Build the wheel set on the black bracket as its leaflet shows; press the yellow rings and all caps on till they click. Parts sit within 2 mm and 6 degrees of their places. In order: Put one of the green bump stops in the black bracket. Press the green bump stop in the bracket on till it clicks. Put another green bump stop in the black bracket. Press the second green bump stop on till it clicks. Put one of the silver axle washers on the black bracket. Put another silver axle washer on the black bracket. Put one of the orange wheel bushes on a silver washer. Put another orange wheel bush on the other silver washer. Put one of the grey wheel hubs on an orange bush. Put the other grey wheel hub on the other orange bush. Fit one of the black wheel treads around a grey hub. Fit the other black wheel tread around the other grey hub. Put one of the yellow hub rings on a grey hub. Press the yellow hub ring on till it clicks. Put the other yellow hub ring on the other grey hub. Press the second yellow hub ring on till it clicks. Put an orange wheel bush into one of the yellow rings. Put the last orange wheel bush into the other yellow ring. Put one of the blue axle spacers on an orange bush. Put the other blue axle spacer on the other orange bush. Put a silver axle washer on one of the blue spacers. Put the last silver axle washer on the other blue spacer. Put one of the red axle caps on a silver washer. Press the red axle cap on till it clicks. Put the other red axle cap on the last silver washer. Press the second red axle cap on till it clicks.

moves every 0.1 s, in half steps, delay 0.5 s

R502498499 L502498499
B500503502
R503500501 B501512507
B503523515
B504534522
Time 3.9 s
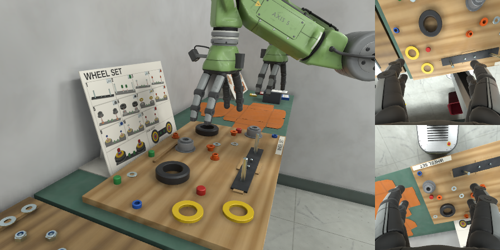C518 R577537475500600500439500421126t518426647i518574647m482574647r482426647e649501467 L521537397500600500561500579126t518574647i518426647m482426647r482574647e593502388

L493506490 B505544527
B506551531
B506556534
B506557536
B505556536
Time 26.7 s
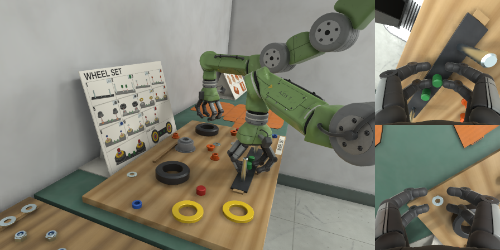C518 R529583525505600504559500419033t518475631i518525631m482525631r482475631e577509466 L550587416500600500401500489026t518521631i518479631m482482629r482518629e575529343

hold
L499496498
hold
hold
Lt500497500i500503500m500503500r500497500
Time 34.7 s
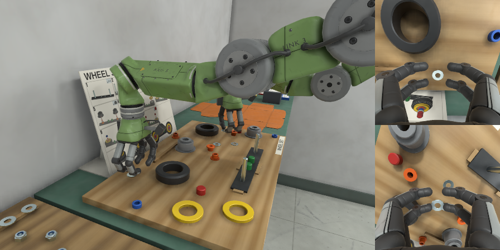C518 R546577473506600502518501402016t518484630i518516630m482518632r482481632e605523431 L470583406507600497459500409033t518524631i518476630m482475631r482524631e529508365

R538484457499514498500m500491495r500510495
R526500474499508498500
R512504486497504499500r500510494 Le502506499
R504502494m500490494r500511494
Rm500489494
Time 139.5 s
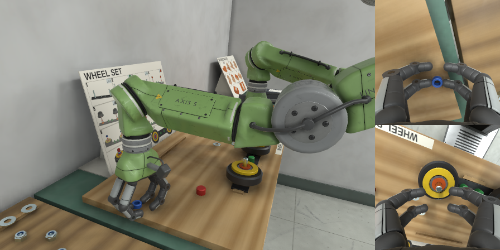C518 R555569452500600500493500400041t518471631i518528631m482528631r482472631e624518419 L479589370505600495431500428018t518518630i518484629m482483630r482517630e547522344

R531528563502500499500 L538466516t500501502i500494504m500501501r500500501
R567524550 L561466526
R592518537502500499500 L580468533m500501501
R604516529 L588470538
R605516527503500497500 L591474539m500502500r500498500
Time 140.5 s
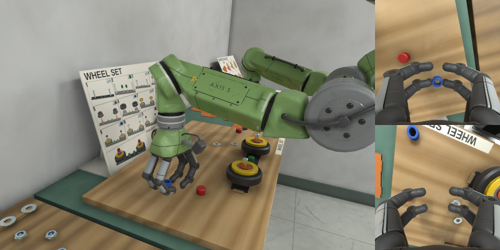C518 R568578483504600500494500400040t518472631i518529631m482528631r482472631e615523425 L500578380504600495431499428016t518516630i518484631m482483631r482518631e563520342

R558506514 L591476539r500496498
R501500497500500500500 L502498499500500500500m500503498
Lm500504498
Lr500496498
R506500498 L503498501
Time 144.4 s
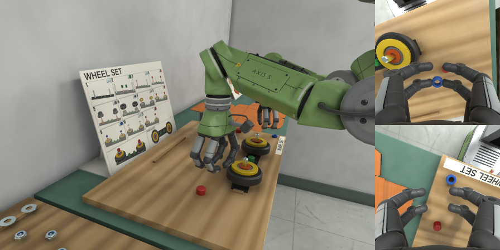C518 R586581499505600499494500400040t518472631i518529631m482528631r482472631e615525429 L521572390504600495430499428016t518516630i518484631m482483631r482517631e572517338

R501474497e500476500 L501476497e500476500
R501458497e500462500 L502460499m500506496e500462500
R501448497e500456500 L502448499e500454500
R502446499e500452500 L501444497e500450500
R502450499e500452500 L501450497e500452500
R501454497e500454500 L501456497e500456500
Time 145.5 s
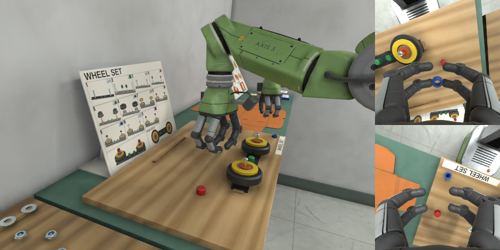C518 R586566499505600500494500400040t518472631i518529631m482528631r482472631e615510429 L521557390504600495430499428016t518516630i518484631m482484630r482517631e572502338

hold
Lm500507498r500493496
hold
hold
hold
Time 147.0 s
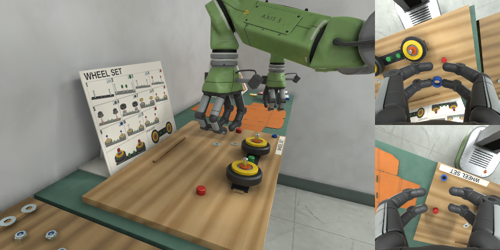C518 R591564495505600499494499400040t518472631i518529631m482528631r482472631e617505424 L525548392504600495430499428016t518516630i518484631m482483631r482516630e573494337

R500520500 L532548513m500508496
L515534504
R501498497 L506518499
Lr500493497
hold
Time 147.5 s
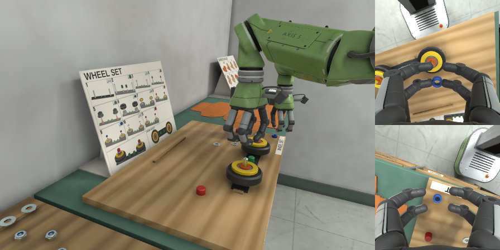C518 R598582490506600499493500400040t518472631i518529631m482528631r482472631e619509419 L543561400504600494430499428016t518516630i518484631m482484631r482516630e577497335

hold
Lm500508497
hold
hold
hold
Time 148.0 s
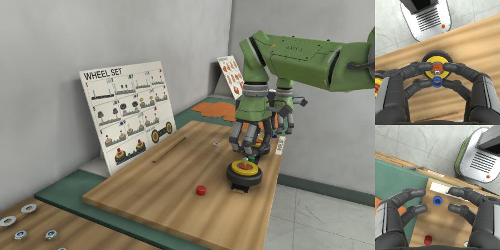C518 R598583490506600500493500400040t518472631i518529631m482528631r482472631e619510418 L544565400505600495430499428016t518516630i518484631m482484630r482516631e577499335

L503506497
L504514494m500509496
L506516493
L506516493
L505518496r500493497
L501518497
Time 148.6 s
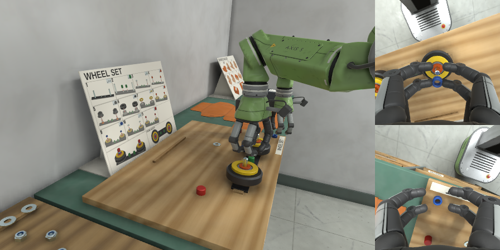C518 R598583490506600499493500400040t518472631i518529631m482528631r482472631e619510418 L544565400505600495430500428016t518516630i518484631m482484631r482516631e577499335

L499520498
L502522499
L501522497
L501520497
Lm500508496
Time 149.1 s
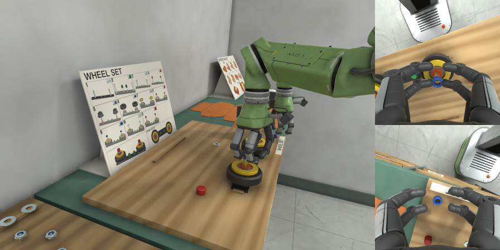C518 R598583490506600499493500400040t518472631i518529631m482528631r482472631e619510418 L545570399505600495430500428016t518516630i518484631m482484631r482516631e578500334

hold
hold
hold
R502514499t500505500i500494500m500494500r500506500 Lt500506500i500494500m500502497r500499497
R502528499t500511500i500488500m500489500r500511500 Lt500511500i500488500m500495497r500506497
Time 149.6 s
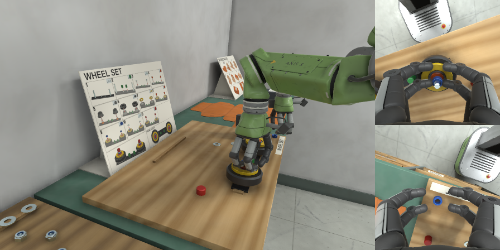C518 R598583490506600499493500400040t518472631i518529631m482528631r482472631e619510418 L545575399505600495430500428016t518516630i518484631m482484631r482516631e577502335

R502528499t500501499i500497498m500497499r500503499 Lt500512501i500488500m500491498r500510498
R500520500t500502498i500495497m500495497r500505497 L499496498t500508500m500489499r500511499
R500510500t500499500i500496500m500496500r500504500 L497480497500496500500m500491501r500508501
Rt500502501i500496501m500496501r500504501 L491464493502490499500m500495502r500504502
R501498497t500503501i500497501m500497501r500503501 L472452481503484501500
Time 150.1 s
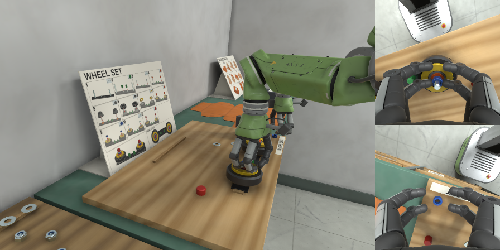C518 R598584490506600499493500400038t518473631i518528631m482527631r482473631e619510419 L545576399505600495430500428018t518517630i518483631m482484630r482517631e577502335

Rt500505500i500498500m500498500 L452450469502480504500
Ri500498500m500500501r500500501 L429460457500478504500
Rt500500499i500497499m500497499r500503499 L412478448501476502500
Rt500501498i500495497m500494497r500507497 L409494446501474502500
R500498500t500502497i500493496m500491495r500509495 L407504446500474504500
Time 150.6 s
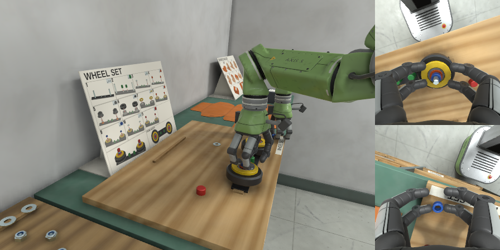C518 R598589490506600499493500400023t518479631i518518630m482518630r482482630e619511419 L544571398505600496434500425042t518529631i518471631m482472629r482529630e578500333

R497488499t500503498m500492496r500508496 L407510446500474504500
R492478497i500497499 L409514446500476504500
R469474489499500498500 L415522449501476506500
R445476483t500499503i500506504m500499501r500500501 L426532455501478506500
R422482477 L452536470502484504500
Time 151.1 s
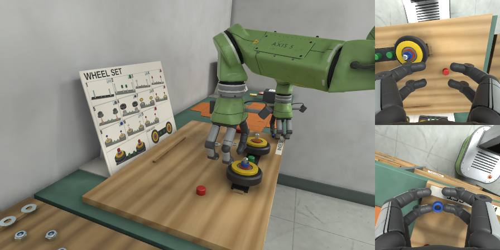C518 R598589490506600499493500400015t518483629i518514629m482517630r482484630e619511419 L523564386504600499452500412042t518529631i518471631m482471630r482529630e575499334

R406488475 L478534485501490502500
R400490475 L494520496499494503500
R402492475
R401492473r500502500
R404488469m500497499
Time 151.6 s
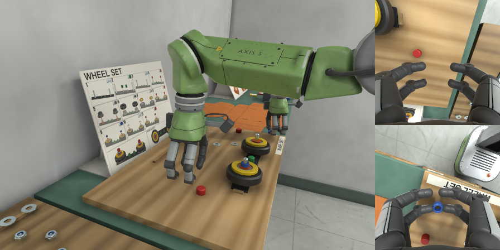C518 R591584488507600500493500400010t518485628i518511628m482517630r482484630e619510420 L502569374501600500471500404042t518529631i518471631m482471630r482529630e568501337

R417480459 L501500497
R440474447r500503499
R476464434m500497499
R510456426r500503498
R537450423r500504498
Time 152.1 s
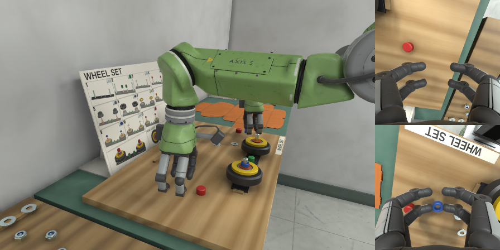C518 R562581481508600500493500400016t518484631i518515631m482517631r482483631e611508428 L499573373500600500476500403042t518529631i518471631m482471630r482529630e567502337

R552450423
R554458429
R547470438m500496498r500504498
R536486456
R523500473
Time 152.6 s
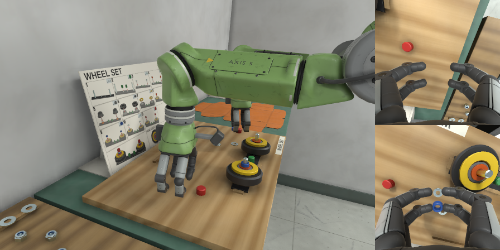C518 R552574467507600500493500400016t518484631i518515631m482517631r482483632e613505425 L498573373500600500476500403042t518529631i518471631m482471630r482529630e567502337

R512506486r500504498
Rm500496498
R502500499500500500500
hold
Rr500505498
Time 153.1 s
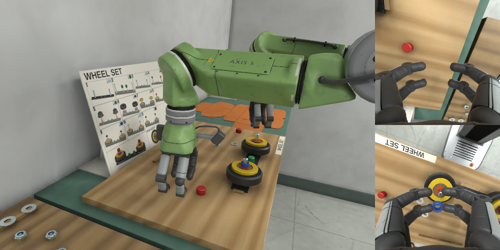C518 R565564449507600500493500400016t518484631i518515631m482517631r482483631e631500416 L499573372500600500476500403042t518529631i518471631m482471630r482529630e567502337

Rm500495498
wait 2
R504506500
R507514501
R507518501r500505497
R506516499
R506518498
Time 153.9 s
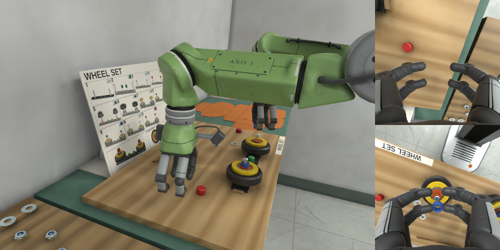C518 R565565448507600500493500400016t518484631i518515631m482517631r482483631e631500416 L499573372500600500476500403042t518529631i518471631m482471630r482529630e567502337

R504518498r500505498
R502520499
R502522499m500494497
R500522500
R502518499
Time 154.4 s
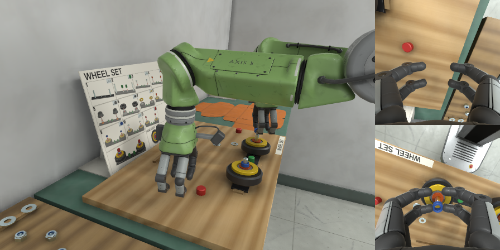C518 R567570448507600499493500400016t518484631i518515631m482517631r482484630e632501415 L499573372500600500476500403042t518529631i518471631m482471630r482529630e567502337

R502510499r500506498
hold
hold
hold
Rt500494500i500506500m500501498r500500498
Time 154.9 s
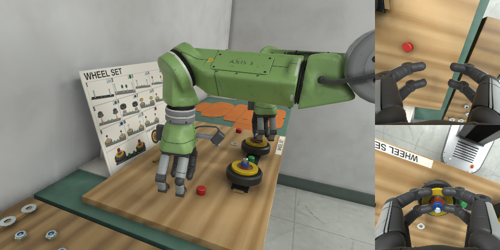C518 R567575448507600499493500400016t518484631i518515631m482516630r482483630e631503415 L499573372500600500476500403042t518529631i518471631m482471630r482529630e567502337

R502498499t500492500i500509500m500505498r500495498
Rm500506499r500494499
R500494500m500506500r500494500
R498482501m500504501r500496501
R495468504m500503501r500497501
R480464513m500501501
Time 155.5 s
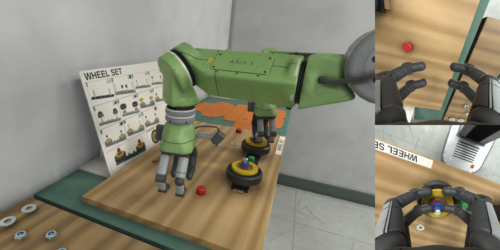C518 R567576448507600500493500400021t518481631i518518631m482517630r482483630e631503415 L499573372500600500476500403042t518529631i518471631m482471630r482529630e567502337

R460468524r500499501
R437488536
R424510546
R420528547
R422536547
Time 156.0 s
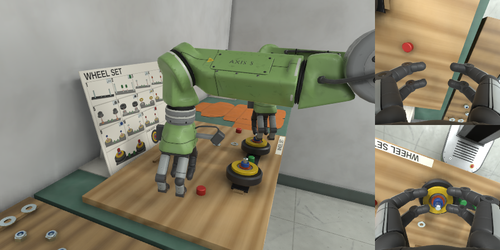C518 R566571449507600500493500400033t518476631i518524631m482524630r482476630e630502416 L499573372500600500476500403042t518529631i518471631m482471630r482529630e567502337

R430542541
R443542533
R467538519
R488532507
R500520500
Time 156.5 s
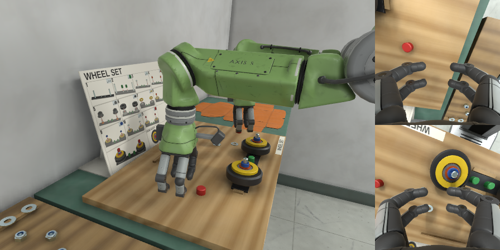C518 R549572458507600499493500400033t518476631i518524631m482524630r482475631e613504424 L499573372500600500476500403042t518529631i518471631m482471630r482529630e567502337

hold
hold
hold
hold
hold
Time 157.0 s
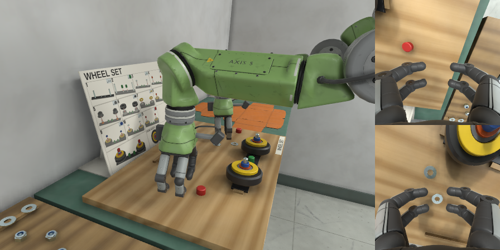C518 R536583466508600499493500400033t518476631i518524631m482524630r482475631e599506432 L499573373500600500476500403042t518529631i518471631m482471630r482529630e567502337

hold
R503512501
R503524503
R503528501
R500524500
R502514499
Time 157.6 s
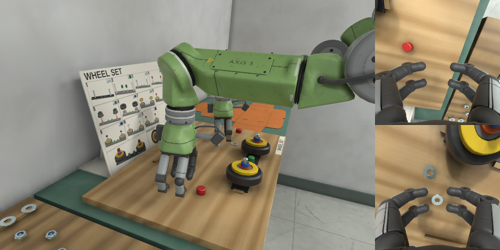C518 R536583466507600499493500400033t518476631i518524631m482524630r482475631e599506431 L499573372500600500476500403042t518529631i518471631m482471630r482529630e567502337

R502504499
hold
Rm500500501
Rt500503500i500497500m500498501r500502501
Rt500505500i500495500m500496501r500505501
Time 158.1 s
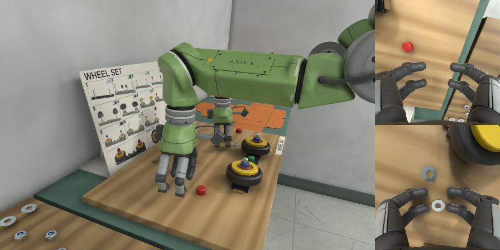C518 R536589467507600500493500400033t518476631i518524631m482524630r482476630e598507432 L499573372500600500476500403042t518529631i518471631m482471630r482529630e567502337

Ri500495500m500495500r500505500
Rt500503500i500495500m500495500r500505500
Rt500502500i500495500m500495500r500505500
Rm500495500r500505500
Rt500503500i500498500
Rt500499499i500498499m500498499r500502499
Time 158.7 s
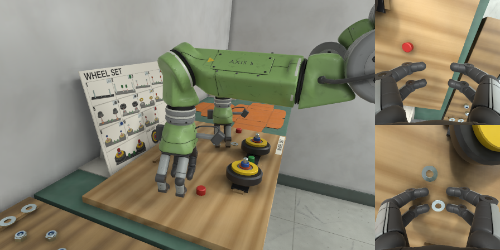C518 R536589467507600500493500400028t518478631i518522631m482523631r482476631e599507432 L499573372500600500476500403042t518529631i518471631m482471630r482529630e567502337

Rt500501498i500496497m500495497r500505497
Ri500495497m500494497r500506497
Rt500503499i500494498m500492497r500508497
Rt500503499i500495499m500491497r500509497
Rt500503499i500496499m500490496r500510496
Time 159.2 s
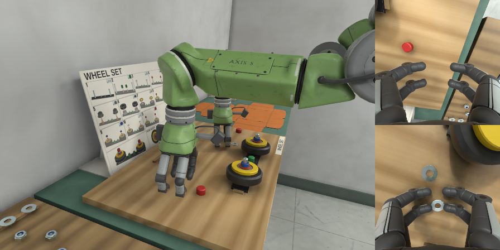C518 R536589466507600500493500400017t518483631i518516631m482519631r482481631e599507432 L499573372500600500476500403042t518529631i518471631m482471630r482529630e567502337

Ri500497499m500489496r500511496
R504500498t500499502i500507503m500497500r500503500
R504492498
R504484494m500496500r500504500
R504472479
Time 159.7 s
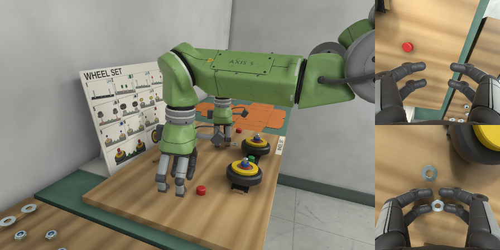C518 R536589466507600500493500400008t518485628i518509627m482519630r482481630e599507432 L499573372500600500476500403042t518529631i518471631m482471630r482529630e567502337

R506464458m500495499r500504499
R509464431m500495498r500505498
R511464410
R513466399m500494497r500506497e538496473
R513468394e536498478
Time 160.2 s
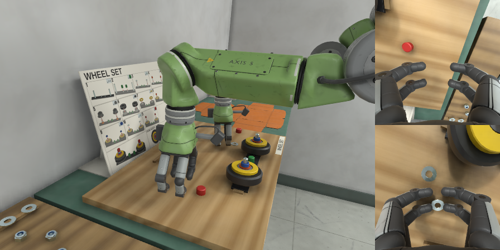C518 R537586465507600500493500400014t518485630i518515630m482518632r482482632e600507431 L499573373500600500476500403042t518529631i518471631m482471630r482529630e567502337

R515470393
R513470394m500493496r500507496
R513470394
R513468394r500508496
R515470398m500492495
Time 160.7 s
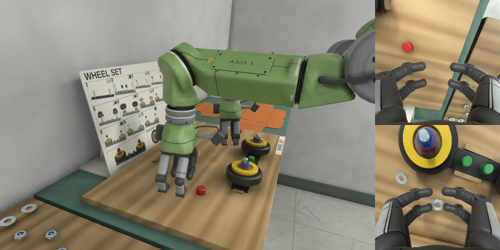C518 R539578444507600500493501400015t518484630i518515630m482518632r482482632e608506425 L499573372500600500476500403042t518529631i518471631m482471630r482529630e567502337

R512474408r500508495
R509478429m500491495r500509495
R507484451
R505492476r500510495
Rm500490495
